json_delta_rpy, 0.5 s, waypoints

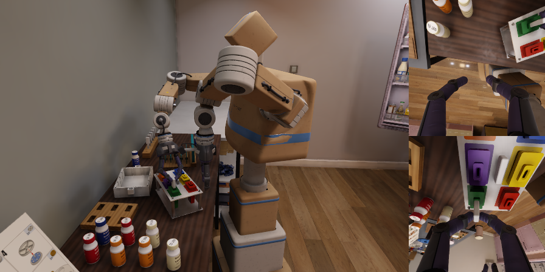R 374 63 153, -11 43 -90, -97 -25 0, 6, tips 0 -12 145, 0 10 146. L 279 237 220, -1 0 -100, -9 -100 0, 34, tips 0 26 146, 0 -25 146. Base. Camera 438 1014 683, -19 -92 -35, -98 20 -1

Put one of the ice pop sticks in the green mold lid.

{"right": {"position": {"x": 0.7, "y": -1.7, "z": 17.7}, "rotation": {"roll": -0.1, "pitch": 0.1, "yaw": -1.0}, "grip": 0.20, "thumb": {"thumb_x": 0.0, "thumb_y": -9.5, "thumb_z": 0.5}, "index": {"index_x": 0.0, "index_y": 11.1, "index_z": 0.6}}, "left": {"position": {"x": 0.2, "y": -0.1, "z": -0.1}, "rotation": {"roll": 0.1, "pitch": 0.0, "yaw": 0.0}, "grip": 0.28, "thumb": {"thumb_x": 0.0, "thumb_y": -0.2, "thumb_z": -0.2}, "index": {"index_x": 0.0, "index_y": 0.7, "index_z": -0.6}}}
